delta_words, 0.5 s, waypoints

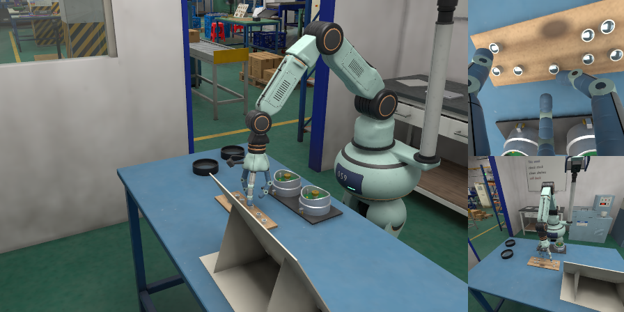R 66 683 1258, -4 98 -17, 25 17 95, 66, tips 0 -78 148, 20 11 147, -19 11 147. Base. Camera 749, 0 39 92, 100 0 0

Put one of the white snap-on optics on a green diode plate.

R left 12 down 38 near 4 open 1t500499499i500500500m500500500 B500500500
